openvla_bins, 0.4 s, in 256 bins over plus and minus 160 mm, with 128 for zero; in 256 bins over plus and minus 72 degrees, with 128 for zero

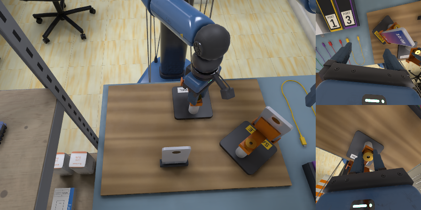R 118 -26 663, 1 49 87, -72 61 -33, 29. L 392 0 479, 0 58 82, -95 -26 18, 94. Base. Camera 1509, -1 -49 -87

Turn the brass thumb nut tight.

128 127 128 128 128 128 119 128 128 128 128 128 128 255 128 128 128
